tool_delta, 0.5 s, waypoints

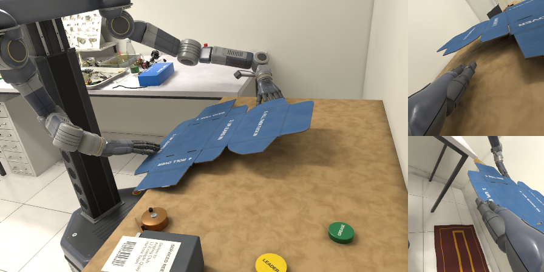R -310 551 893, 19 97 12, 83 -23 51, 29, tips 55 104 74, 27 143 97, 5 153 102, -18 144 98, -40 121 88. L 183 520 1109, 1 94 -34, -5 34 94, 30, tips 56 -104 74, 26 -143 97, 5 -153 102, -18 -145 97, -40 -121 88. Base. Camera 1246, -6 46 88, 99 12 0

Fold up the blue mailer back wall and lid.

R500500501500500500501t501499501i500501499m500500500r499499501l500501498 L517439524500499499501t501500500i501499499m500500500r500500500l500499498 B500501500
